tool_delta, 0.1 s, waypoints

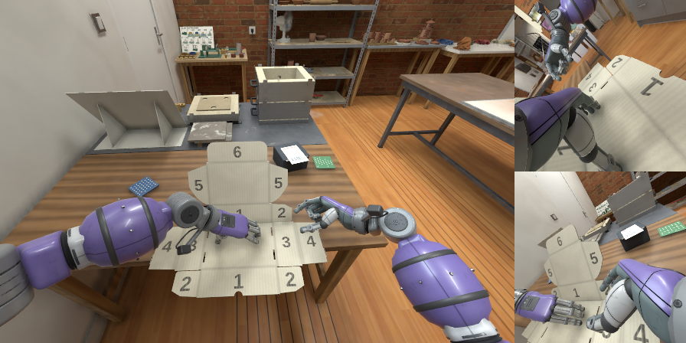R 124 470 326, -88 46 -13, -9 11 99, 34, tips 15 13 124, 15 81 125, 6 43 73, -10 41 66. L -61 558 314, 1 97 22, -100 2 -4, 96, tips 18 12 122, 23 -106 124, 4 -106 125, -13 -107 122. Base. Head -4 42. Camera 1312, 0 67 75, 100 0 0

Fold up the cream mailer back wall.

R488440520488460459499t500500500i500499500m500500501r500500500 L504503508497524500488t498496500i500511503m500500500 B500500500
